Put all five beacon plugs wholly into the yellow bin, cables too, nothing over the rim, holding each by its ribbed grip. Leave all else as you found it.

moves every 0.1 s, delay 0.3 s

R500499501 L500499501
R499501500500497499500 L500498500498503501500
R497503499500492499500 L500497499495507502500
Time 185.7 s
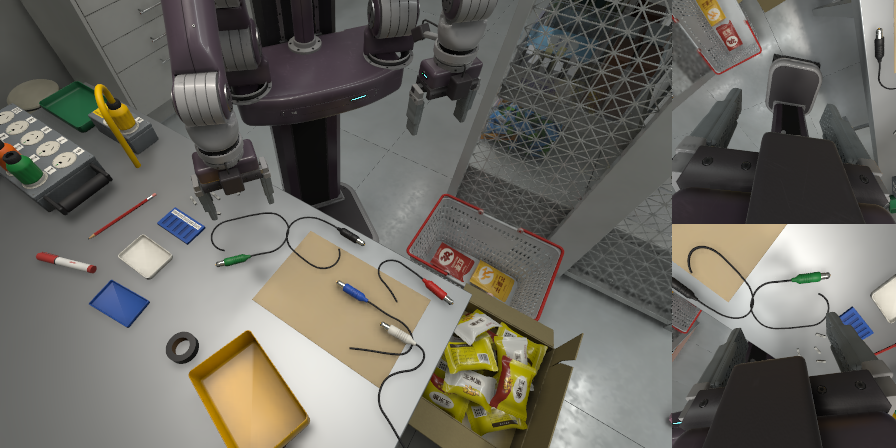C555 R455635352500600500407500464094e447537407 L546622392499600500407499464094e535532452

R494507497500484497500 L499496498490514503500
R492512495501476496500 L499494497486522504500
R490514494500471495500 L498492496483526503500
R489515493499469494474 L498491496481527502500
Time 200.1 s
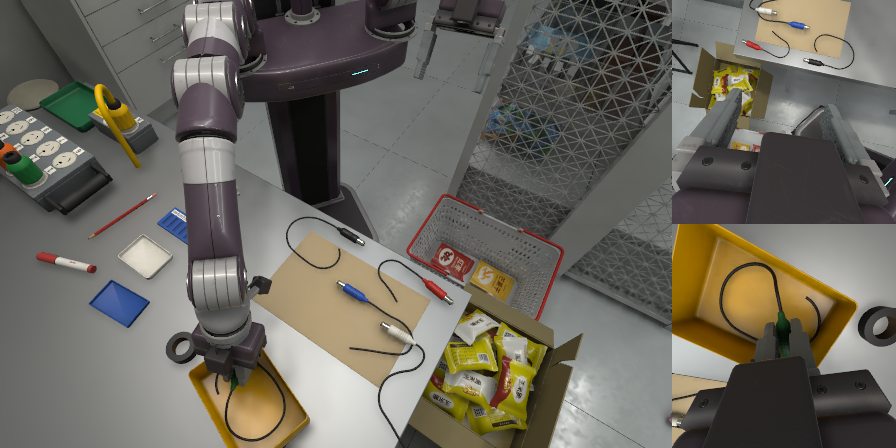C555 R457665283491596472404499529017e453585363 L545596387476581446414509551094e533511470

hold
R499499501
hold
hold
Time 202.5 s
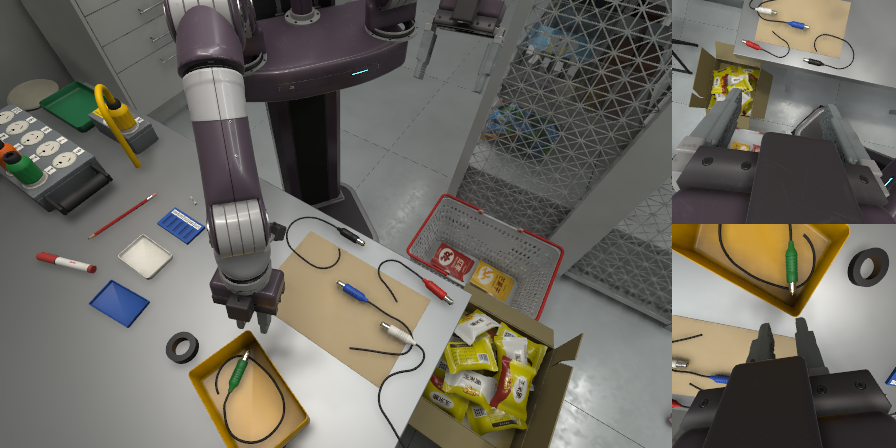C555 R468649306492599487401493508032e459557372 L545596387476581446414509551094e533511470

R532503553503474497503
R532504552501474496500
R532504551500474496500e516480519 Le500501499
R532503551500474497500
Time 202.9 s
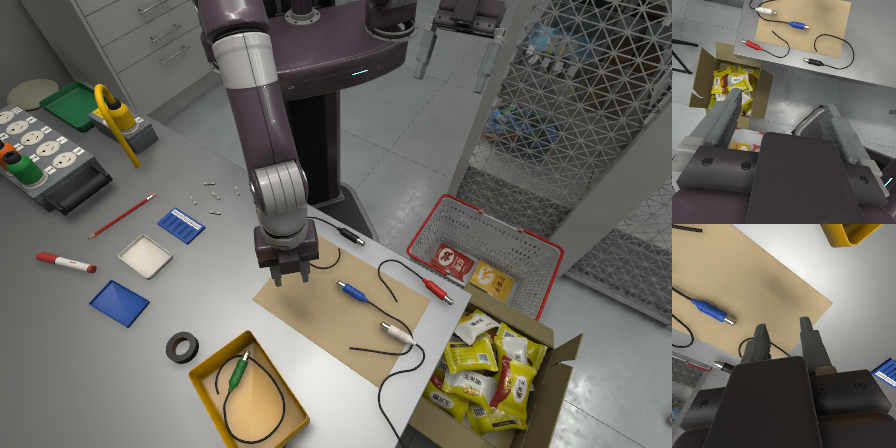C555 R482651328498600493405496470040e465547381 L545596387476581446414509551094e533511470

R532504551499474497500
R530509546499475496500
R526513538499478497500
R517515524499484498500
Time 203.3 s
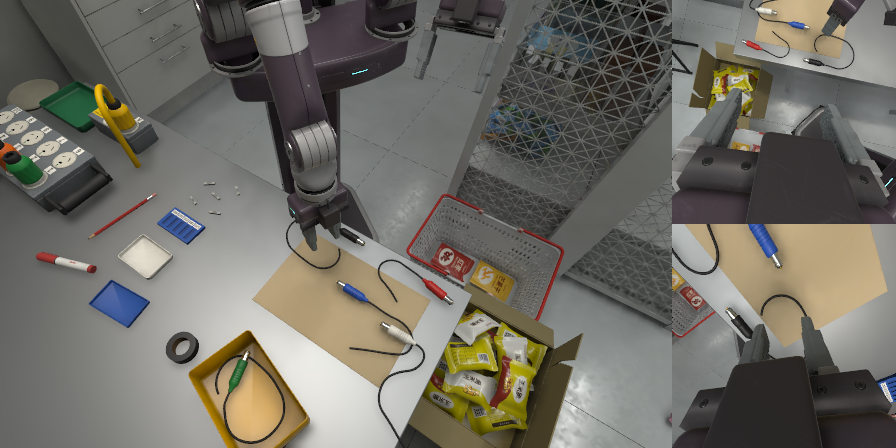C555 R495653349505600492422499437040e472539390 L545596387476581446414509551094e533511470

R508515511499489498500
R502509503
R500503501
hold
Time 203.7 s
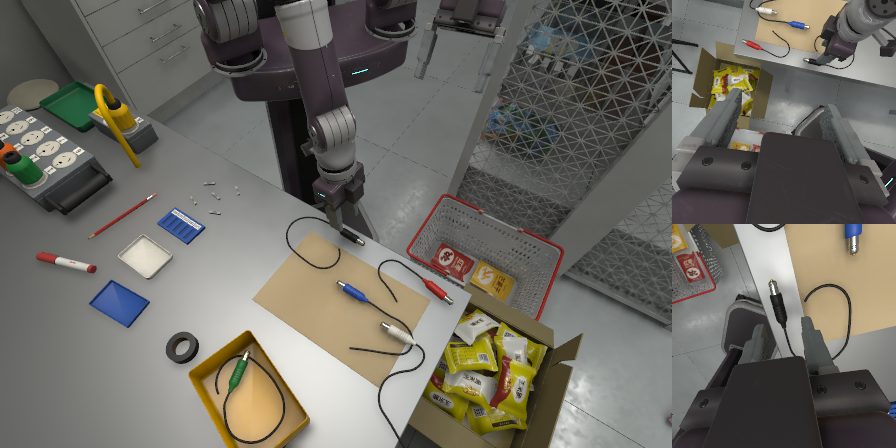C555 R503659360510599492440500420040e477541392 L546596387476581446414509551094e533511470

hold
R502510502
R505521502
R505525501
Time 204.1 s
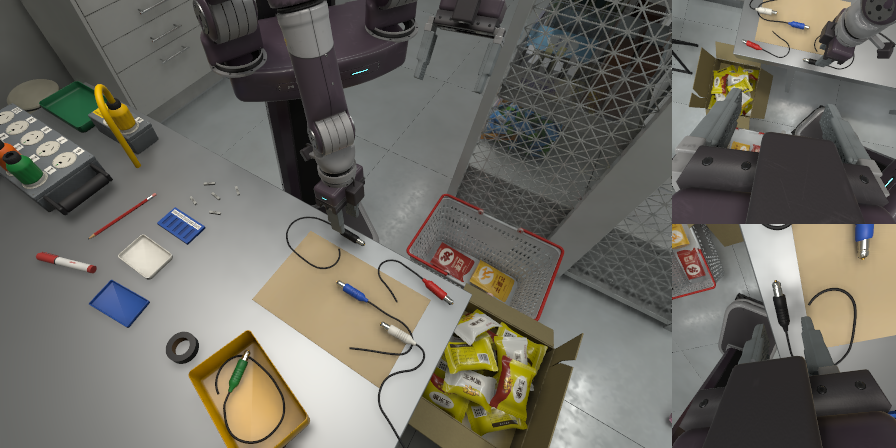C555 R503660360511599492441500419040e478542392 L546596387476581446414509551094e533511470

R503522500
R501516500
R500509500499500499487
hold
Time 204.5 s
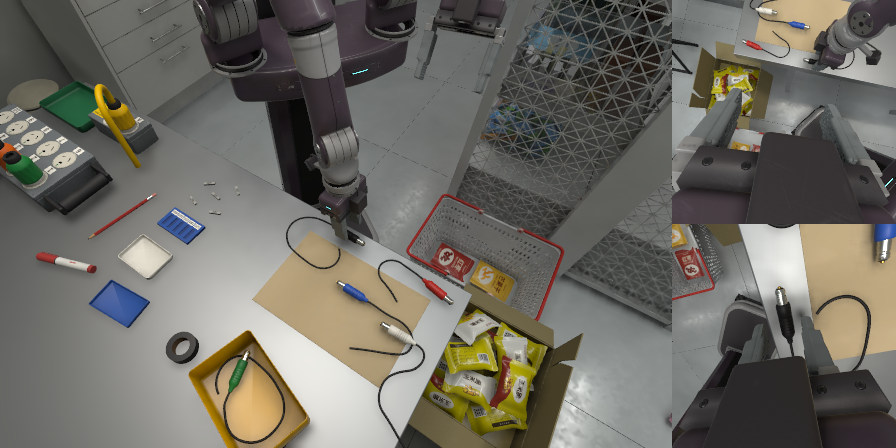C555 R505669360511599492441500419040e481549389 L546596387476581446414509551094e533511470

hold
R500500501
R500500501500500500473
hold
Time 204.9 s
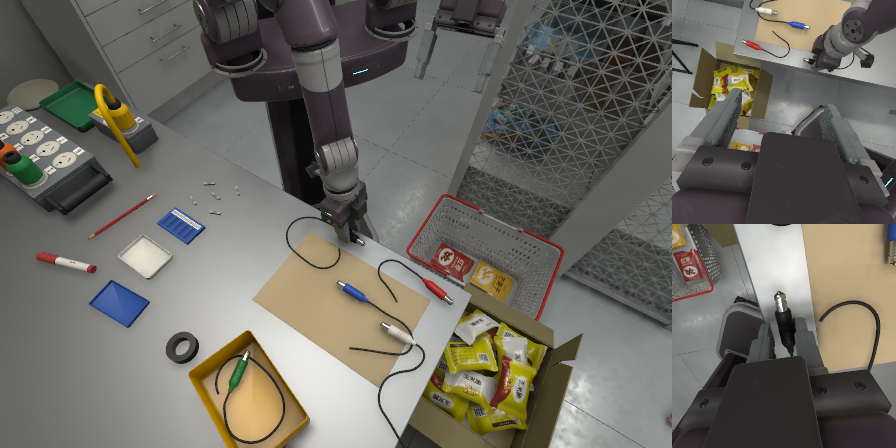C555 R505672360512599492441500419027e482552388 L545596387476581446414509551094e533511470

hold
hold
hold
hold
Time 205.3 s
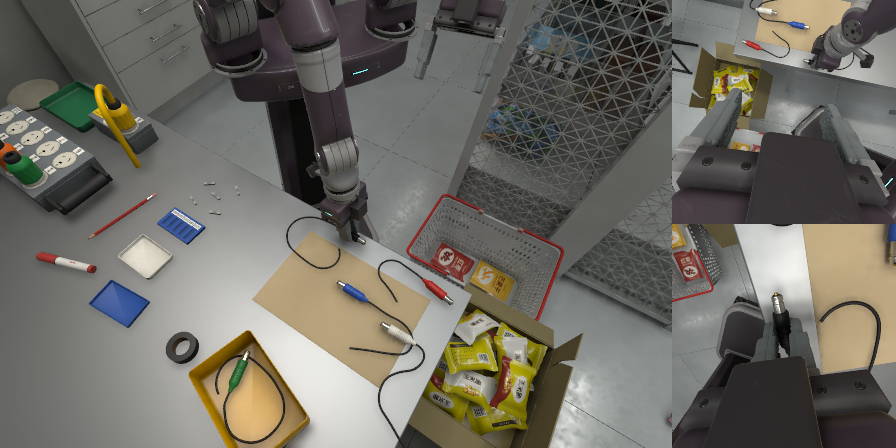C555 R506672360512599492441500419017e482552388 L546596387476581446414509551094e533511470

hold
hold
R499499500
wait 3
R498496500
R497491499
R497483497
R496476495500499500500
R495469493500497501500
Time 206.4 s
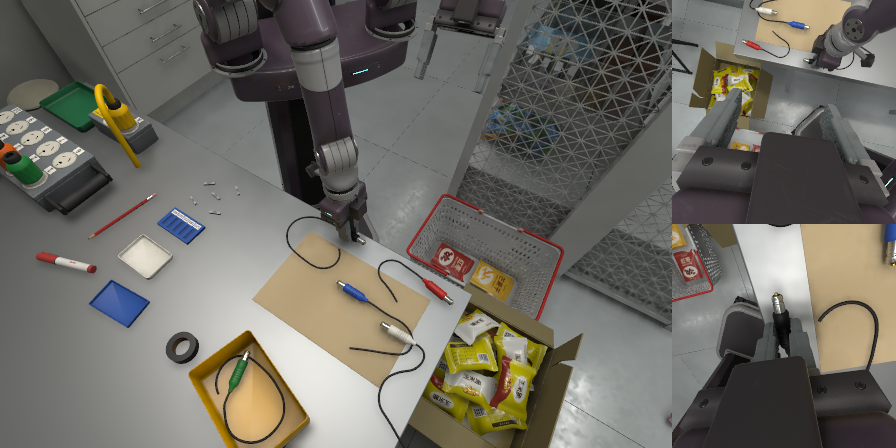C555 R505671359512599492441500419017e481550388 L546596387476581446414509551094e533511470

R494462491499495501500
R492455489498492501500
R492448487497489501500
R491442485495486501500
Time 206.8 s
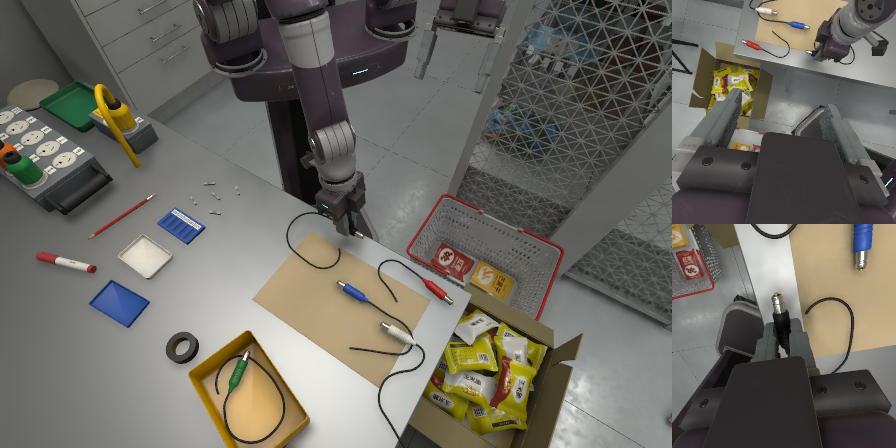C555 R503658356512599491445499417017e476541391 L546596387476581446414509551094e533511470

R489438483493483502500
R488438480491480502500
R487440476489478503500
R484446472487476504500
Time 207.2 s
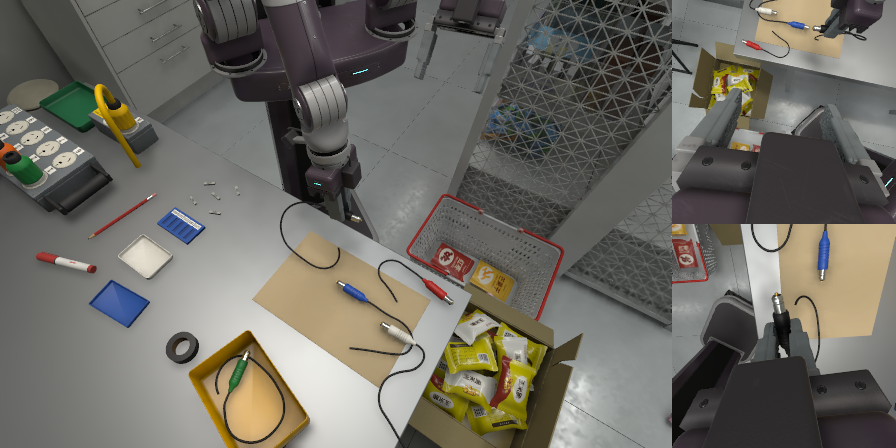C555 R500638351513598487459493409017e470532397 L546596387476581446414509551094e533511470

R481451467486475504500
R478458462485474505500
R475465458484475507500
R473473454483477508500
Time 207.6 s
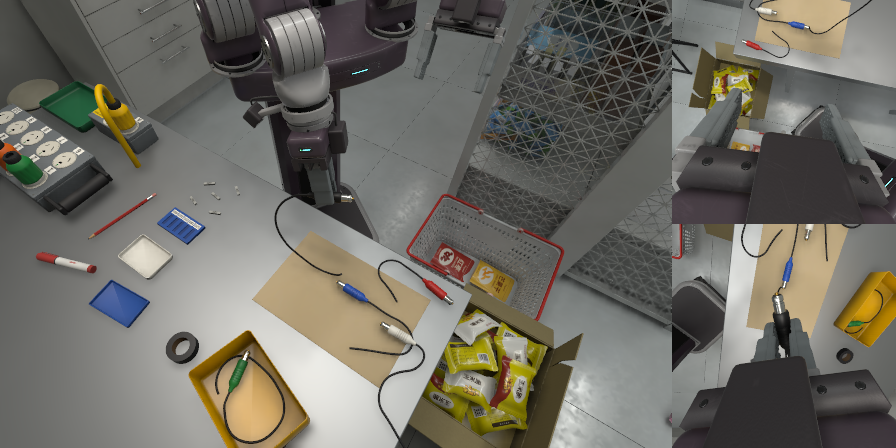C555 R493611338516595474496474404017e459521407 L546596387476580446414509551094e533512470

R471480451483478509500
R472487452484480509500
R473491456486482509500
R476495461488485509500
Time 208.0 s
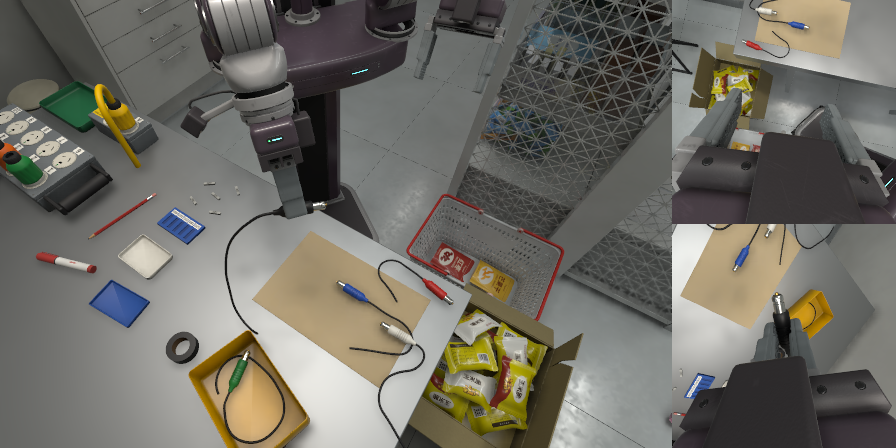C555 R482599319518589459532455417017e454521404 L545596387476580446414509551094e533511470

R479497467490487508500
R484498475492491506500
R488499482494493505500
R492499489496496504500
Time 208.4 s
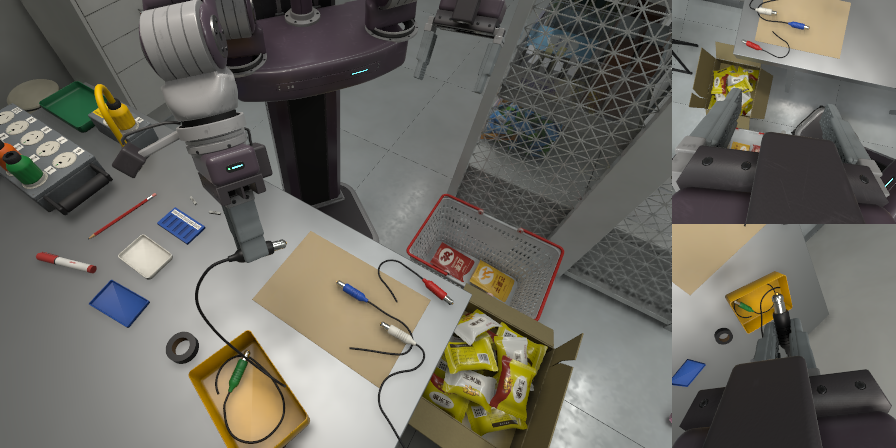C555 R473597303518584449554449433017e451524398 L545596387476581446414509551094e533511470

R496499494497498502500
R499499498
hold
R500499501
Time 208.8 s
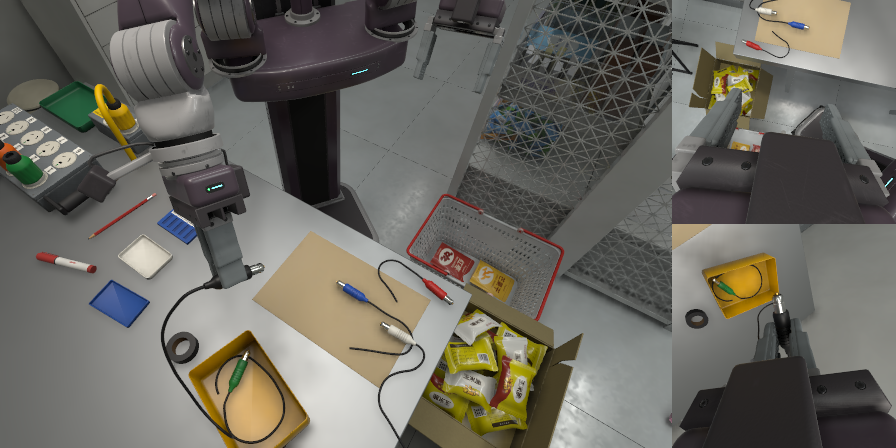C555 R468597296517581444563448443017e449528393 L545596387476581446414509551094e533511470

hold
hold
hold
hold
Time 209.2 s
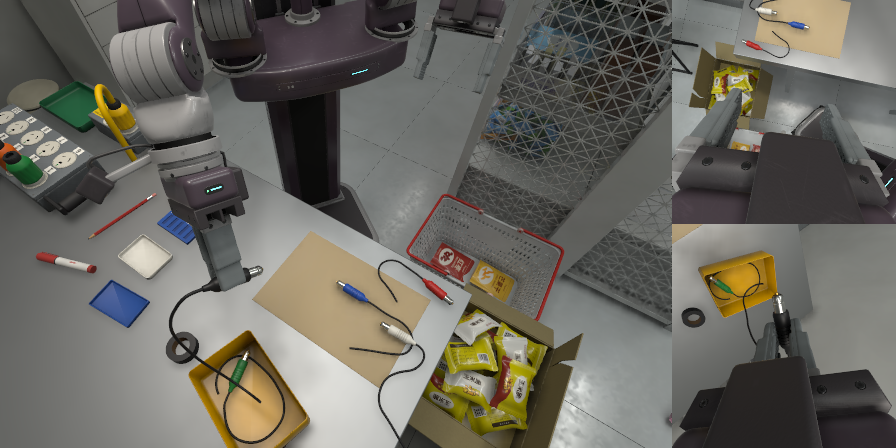C555 R468597295517581444563447443017e449528393 L545596387476581446414509551094e533511470

hold
hold
hold
hold
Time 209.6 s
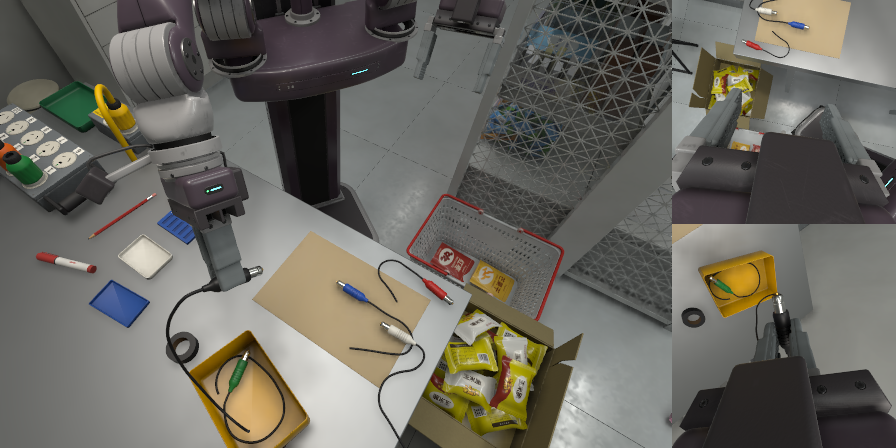C555 R468597295517581444563447443017e449528393 L545596387476581446414509551094e533511470

hold
hold
hold
hold
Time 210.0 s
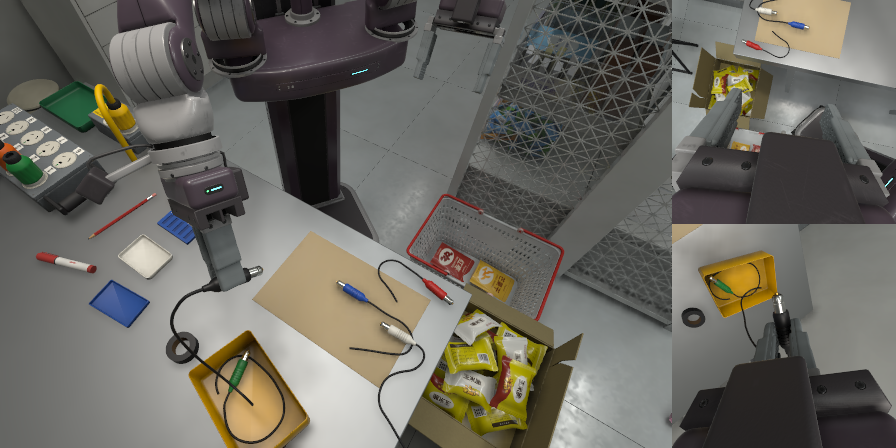C555 R468597295517581444563447443017e449528393 L545596387476581446414509551094e533511470

hold
hold
hold
hold
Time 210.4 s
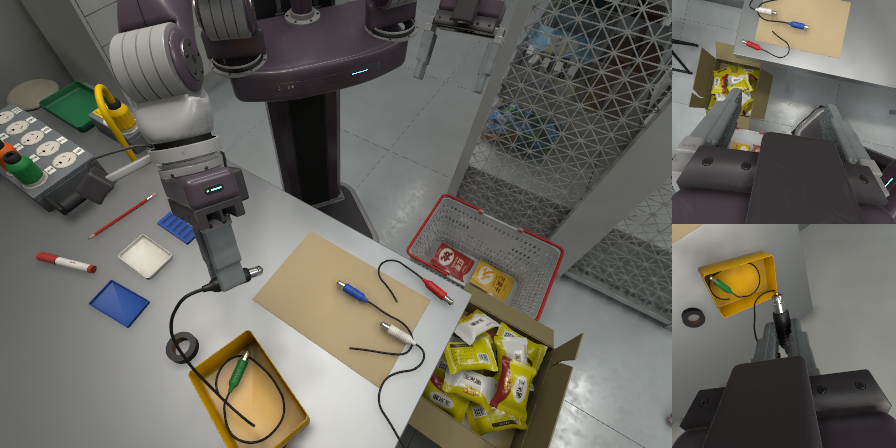C555 R468597295517581444563447443017e449528393 L545596387476581446414509551094e533511470

hold
hold
hold
hold
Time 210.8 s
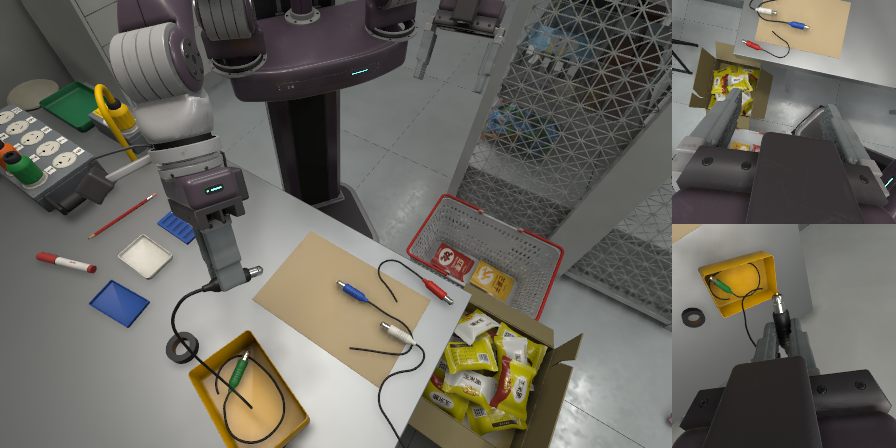C555 R468597295517581444563447443017e449528393 L545596387476581446414509551094e533511470

hold
hold
R502505499504502499500
R505512495508506497500
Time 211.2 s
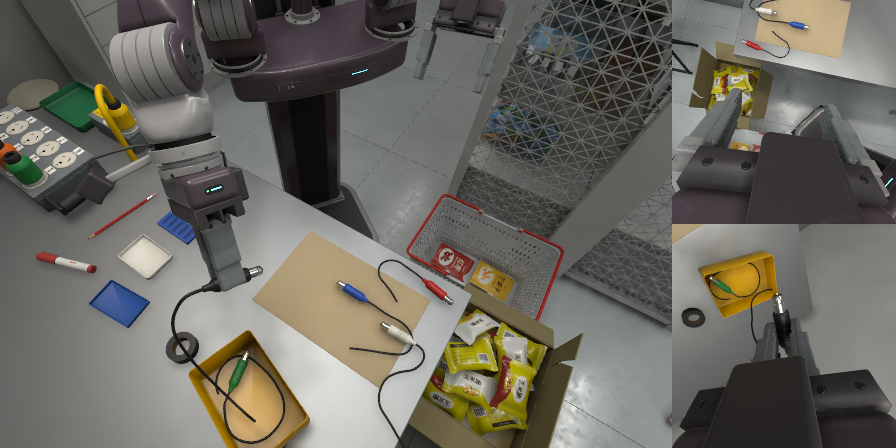C555 R468597295517581444563447443017e449528393 L545596387476581446414509551094e533511470

R510522489513512494500
R514528484516517491500
R514531480514520488500
R512530477510523486500
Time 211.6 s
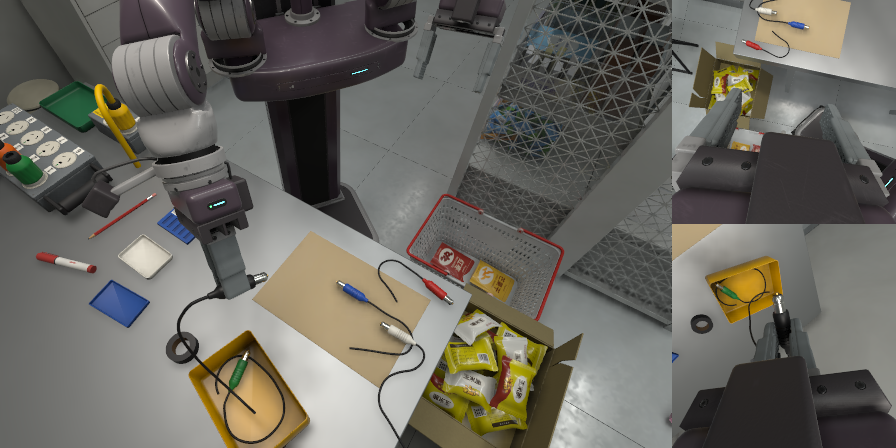C555 R470602293516586452555452432017e451534386 L545596387476581446414509551094e533511470

R509526475503525485500
R507523474498525485500
R505519473494525486500
R503518473492526486500
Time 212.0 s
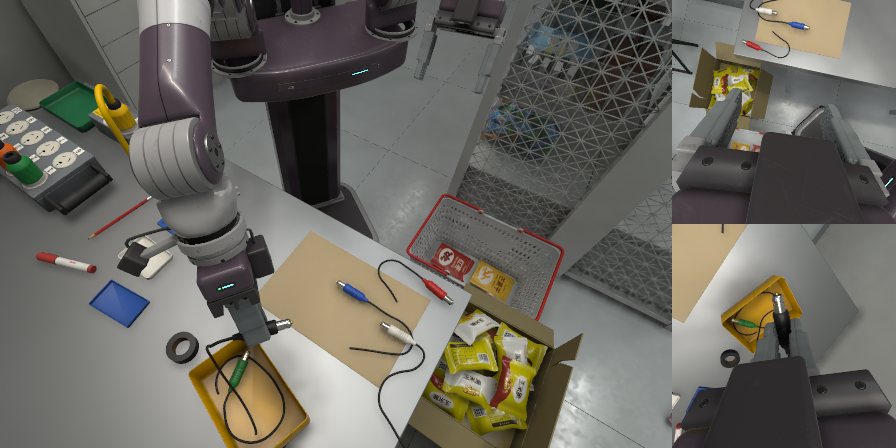C555 R476616283519590461520458412017e454551373 L545596387476581446414509551094e533511470

R502518474490526486500
R500518476488526486500
R498517479488525486500
R496517481490524486500
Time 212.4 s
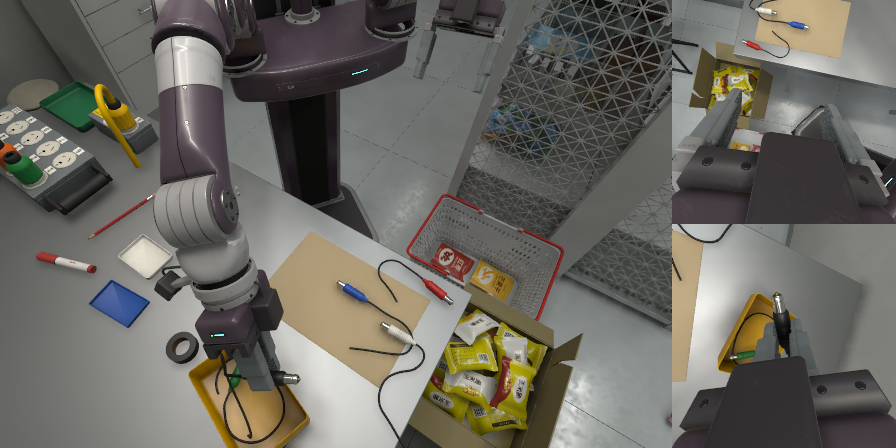C555 R478624271520582446478450416017e455560369 L545596387476581446414509551094e533511470

R494519484492524485500
R492522487494525483500
R491523491497524482500
R490523495500523481500
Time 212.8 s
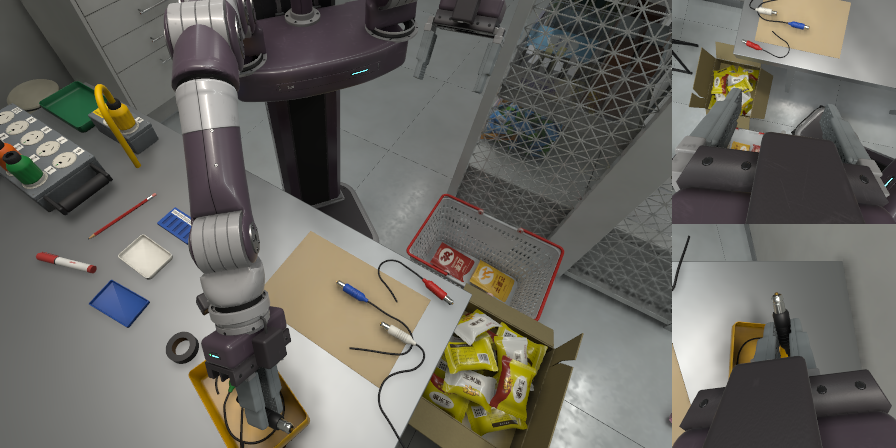C555 R476633262513570430440450438017e456567367 L545596387476581446414509551094e533511470

R489522499502522480500
R489521502504522480500
R491520504506522480500
R494519506508521480500
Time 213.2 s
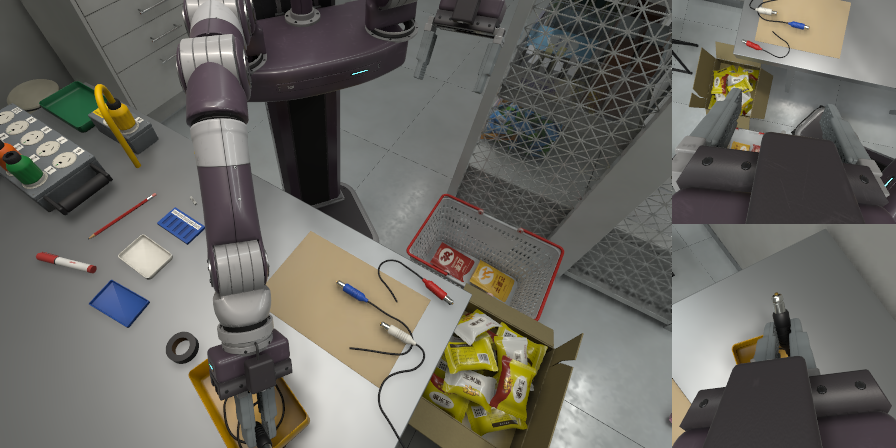C555 R473642259508567427414467461017e457575365 L545596387476581446414509551094e533511470

R495517507509520480500
R497516508509520481500
R497516509509520480500
R497516509509520480500
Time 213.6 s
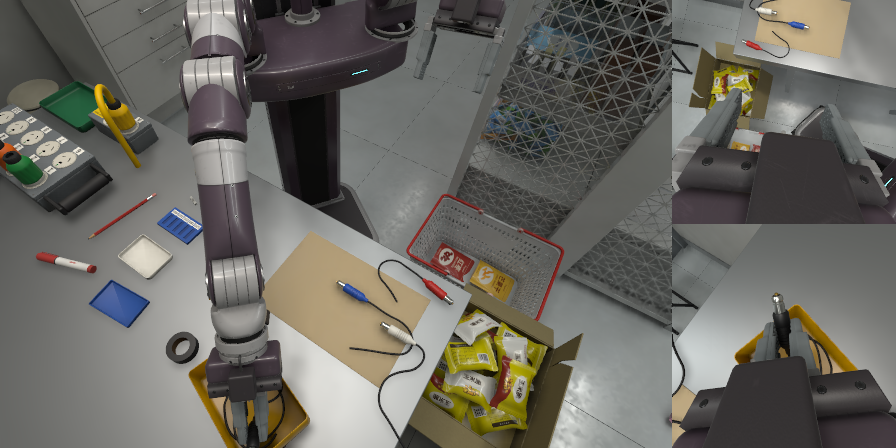C555 R469652261506573432401498489017e456582364 L545596387476581446414509551094e533511470

R498516509509519479500
R498518509508519479500
R498517508507517481500
R498515507505515484500
